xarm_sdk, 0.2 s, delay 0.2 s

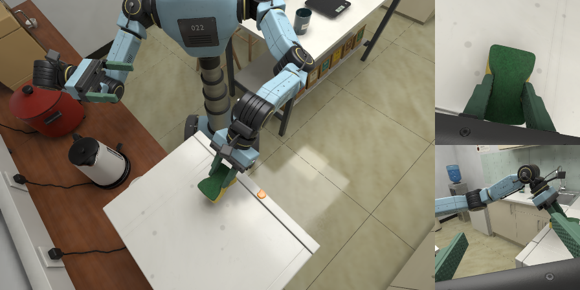R 463 -153 510, 8 99 -7, 99 -7 14, 110. L 675 108 367, 48 -42 -77, -66 -75 0, 38. Camera 880 179 969, -44 -12 -89, -6 99 -11
right.set_servo_cartesian([463.1, -153.3, 509.9, 117.1, -81.2, 148.7])
right.set_gripper_position(850)
left.set_servo_cartesian([675.4, 108.1, 367.1, -180.0, -39.7, -41.3])
left.set_gripper_position(294)

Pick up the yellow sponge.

right.set_servo_cartesian([463.1, -153.0, 509.9, 117.2, -81.2, 148.6])
left.set_servo_cartesian([677.0, 154.1, 377.8, -181.6, -41.4, -18.8])
left.set_gripper_position(278)
